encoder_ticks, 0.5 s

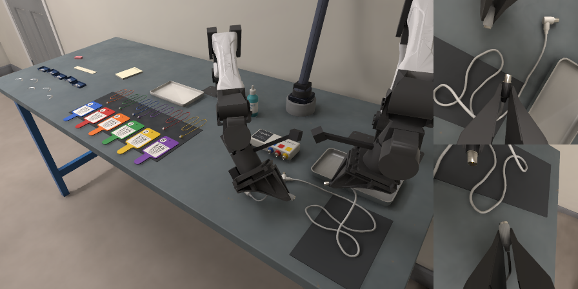R joints 43 51 67 24 66 110, 439 197 851, 15 68 -72, 82 33 48, 12. L joints -13 8 108 65 72 94, 374 278 889, 5 -30 -95, -95 -30 5, 12. Camera 912 436 1387, -59 -55 -59, -64 76 -7
2537,2631,2805,2316,2805,3302,12,1898,2138,3281,2788,2872,3123,12

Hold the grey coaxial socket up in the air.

2560,2684,2735,2403,2890,3325,11,1875,2106,3314,2855,2870,2867,12
